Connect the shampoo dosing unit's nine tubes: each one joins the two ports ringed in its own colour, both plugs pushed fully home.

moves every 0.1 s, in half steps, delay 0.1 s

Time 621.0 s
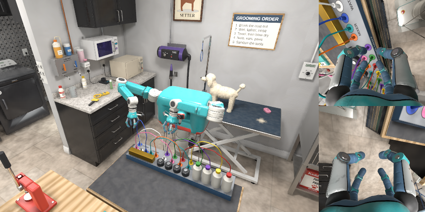C529 R443726569494598483411487456044t500472623i529500623m500529623r471500623e413663642 L517710527478596480504521598032t500523623i523500624m500477623r478500623e584651491

done
